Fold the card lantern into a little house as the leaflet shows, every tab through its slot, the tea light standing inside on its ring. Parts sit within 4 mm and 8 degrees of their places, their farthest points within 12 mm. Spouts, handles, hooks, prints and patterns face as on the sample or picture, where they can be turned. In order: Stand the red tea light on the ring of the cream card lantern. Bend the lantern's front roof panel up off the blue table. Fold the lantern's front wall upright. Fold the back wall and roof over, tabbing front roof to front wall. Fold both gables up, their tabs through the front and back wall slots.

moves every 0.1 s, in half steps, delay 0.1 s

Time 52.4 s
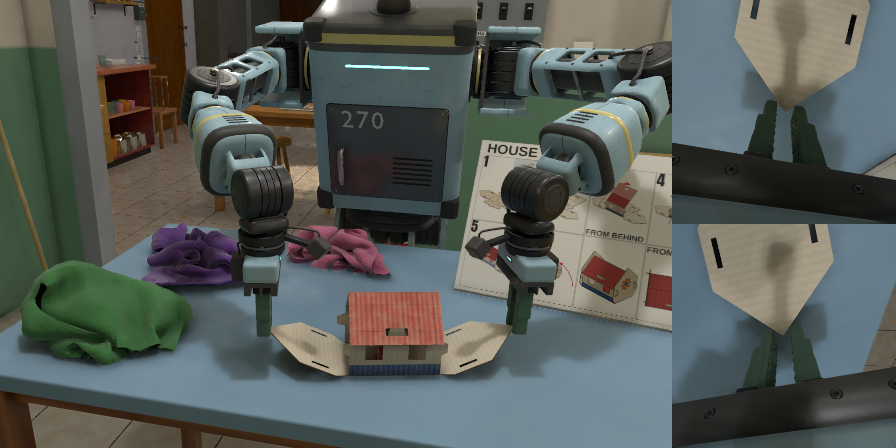C519 R473612439500600500505500400016e442533506 L572611444500600500493500600016e626519484

R487522499 L513520501
L509508501
R496502500
hold
hold
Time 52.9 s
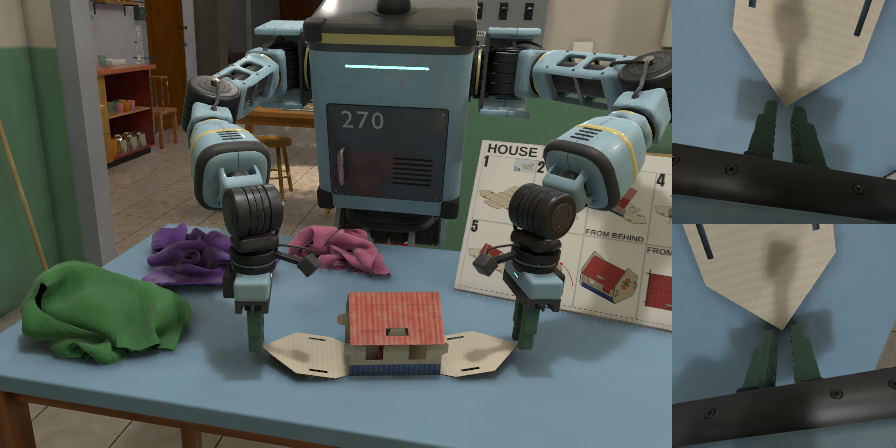C519 R470618439500600500506500400016e443537506 L575617445500600500493500600016e627522484

R498512501 L502512499
R498524501 L503524501
R503526501 L498526501
R506514500 L493514499
R508488499498500496500 L488488498500500504500
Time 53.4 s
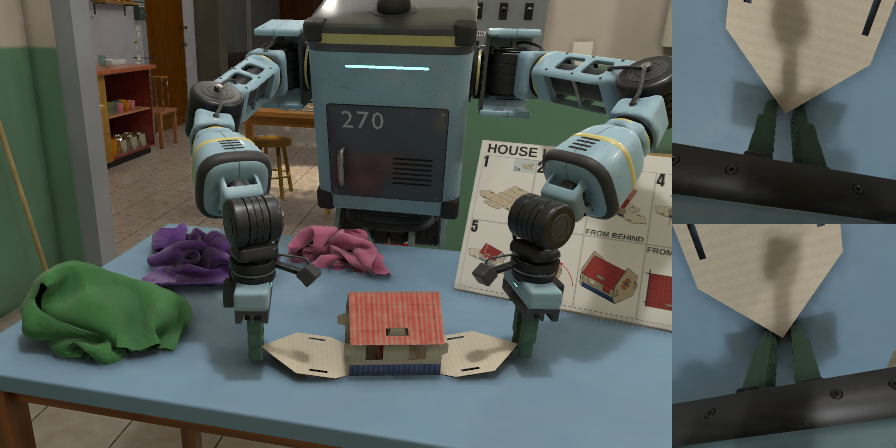C519 R470622439500600500506500400016e444539506 L575621445500600500493500600016e627524484

R511462500501500491500 L487462499499500509500
R520440500501500487500 L480440500499500513500
R529434503501500482500 L471432499499500518500e519470509
R543434504501500476500 L458434498499500524500
R552440504503500471500 L446440496499500529500
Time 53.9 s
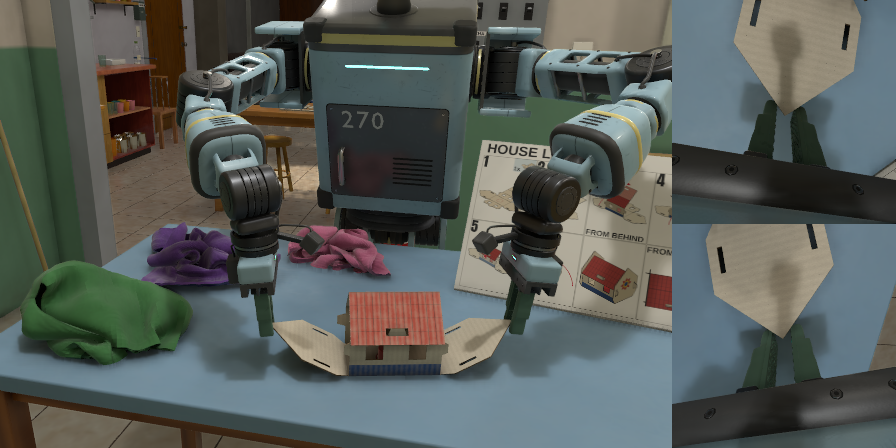C519 R476609440512599500506500400016e440534507 L569608444488599499493500600016e630519485

R562448504502500469500e492488501 L439450495500500530500
R566460503501500471500e500494500 L436460496499500529500
R562472502500500480500e509496496 L440472497500500520500
R555482503e517498493 L445480497499500509500
R546490502501500497500e520498492 L453488496
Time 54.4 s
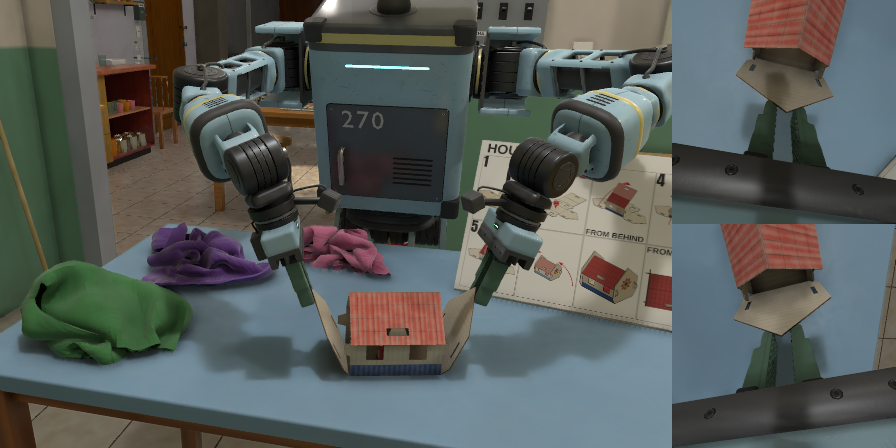C519 R493597441534594502505500400016e439531506 L552597443466594498493500600016e630518485

R538494502 L460494497
R529496501 L469496498
R524498501 L478500498
R518502501 L482502499
R513502501 L487502499
